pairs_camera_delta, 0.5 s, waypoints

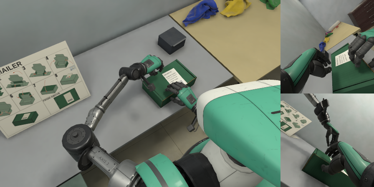R 143 3 1059, -56 -15 81, -41 -80 -43, 39, tips 15 20 124, 21 74 125, 4 74 125, -13 75 122, -27 76 109. L 83 -106 1052, 24 21 95, -67 74 1, 7, tips 15 -36 124, 21 -58 126, 4 -58 125, -12 -58 122, -28 -61 109. Base. Camera 1777, 2 -52 -85

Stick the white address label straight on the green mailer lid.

R: position x=-1 y=-4 z=-8 rotation rx=+0.0 ry=+0.1 rz=+0.2 grip=+7 thumb thumb_x=+0 thumb_y=-5 thumb_z=+0 index index_x=+0 index_y=+5 index_z=+0 middle middle_x=+0 middle_y=+6 middle_z=+0 ring ring_x=+0 ring_y=+5 ring_z=+0 little little_x=+0 little_y=+5 little_z=+0 | L: position x=+0 y=+0 z=+0 grip=+1 thumb thumb_x=+0 thumb_y=+0 thumb_z=+0 index index_x=+0 index_y=+0 index_z=+0 middle middle_x=+0 middle_y=+0 middle_z=+0 ring ring_x=+0 ring_y=+0 ring_z=+0 | base forward=+0 left=+0 turn_left=+0.0
